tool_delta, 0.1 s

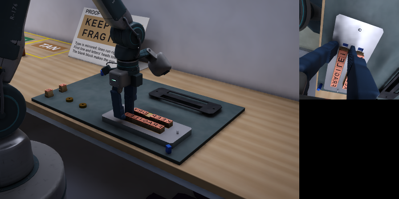R -60 476 952, 0 100 0, 61 1 79, 28. Base. Camera 523, 1 41 91, 100 -1 0

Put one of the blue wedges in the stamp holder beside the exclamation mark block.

R492496480500500494491
